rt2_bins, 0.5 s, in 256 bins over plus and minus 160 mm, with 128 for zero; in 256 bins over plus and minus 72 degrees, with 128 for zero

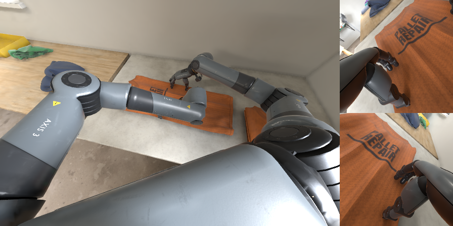R 597 -241 23, 0 2 -100, 57 82 1, 76, tips 17 0 124, 28 92 125, 6 93 125, -17 93 121. L 417 -126 24, 0 0 -100, -58 -82 0, 76, tips 17 0 124, 28 -93 125, 6 -93 124, -17 -93 121. Base. Head -18 58. Camera 116 -21 551, 50 -16 -85, -31 -95 0

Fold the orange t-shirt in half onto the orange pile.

0 128 128 124 128 128 128 54 127 128 128 128 128 128 128 128 128 128 128 128 128 128 124 128 128 128 52 128 128 128 128 128 128 128 128 129 128 128 128 128 128 128 128 128
